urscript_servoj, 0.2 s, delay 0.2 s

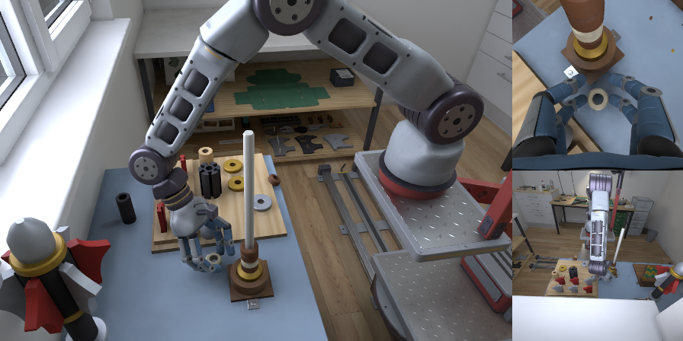R joints -3 51 96 24 61 -64, 789 115 39, -41 34 -85, 65 76 -1, 32, tips 18 -24 146, 18 24 146, -18 25 146, -18 -25 147. Torso joints 364. Base. Camera 790 617 686, -13 -77 -63, -99 16 1
servoj([-0.0491, 0.8827, 1.6720, 0.4274, 1.0611, -1.1140])
rq_move(191)
set_thumb([0.018, -0.024, 0.146])
set_index([0.018, 0.024, 0.146])
set_middle([-0.018, 0.025, 0.146])
set_ring([-0.018, -0.025, 0.147])
set_torso([0.364])
set_base([0.000, 0.000, 0.0000])

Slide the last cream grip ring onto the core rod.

servoj([-0.0492, 0.8249, 1.6796, 0.4161, 1.1084, -1.0899])
set_thumb([0.018, -0.023, 0.146])
set_middle([-0.018, 0.023, 0.146])
set_ring([-0.018, -0.023, 0.146])
set_base([0.000, 0.000, -0.0001])
